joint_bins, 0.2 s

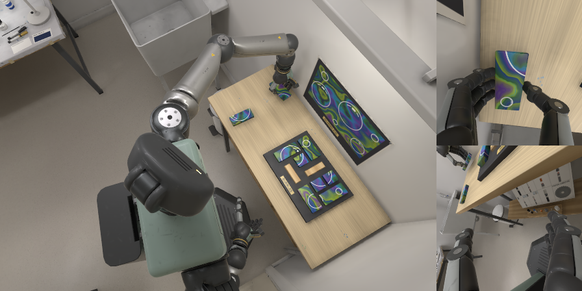R joints -47 16 -10 122 -37 -17 132, 240 -17 -2, 44 72 -53, 33 -68 -65, 126, tips 0 -75 145, 23 74 147, 0 74 147, -23 74 147. L joints 77 54 -97 60 -70 5 114, 570 497 48, 2 -4 -100, -95 -30 -1, 45, tips 0 31 144, 23 -31 147, 0 -31 146, -23 -31 147. Torso joints 838. Base. Camera 184 -127 1221, 1 34 -94, 96 -27 -9

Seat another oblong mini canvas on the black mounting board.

128 128 128 128 128 128 128 255 128 128 128 128 128 128 128 128 128 128 128 128 130 129 129 130 125 127 129 60 128 130 128 128 127 128 128 127 128 128 127 128 128 128 128 128
